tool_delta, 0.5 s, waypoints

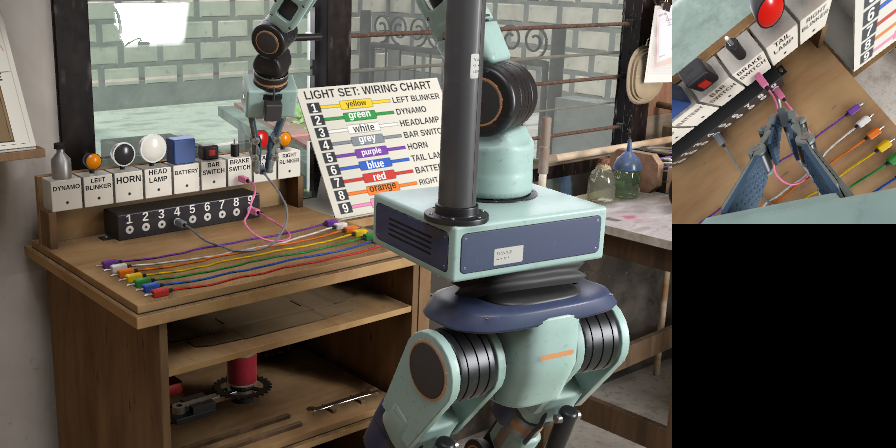R -138 377 1858, -11 91 41, 97 0 25, 12. Camera 530, 0 26 97, 100 -1 0

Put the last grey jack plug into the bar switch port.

R504437526519500459488
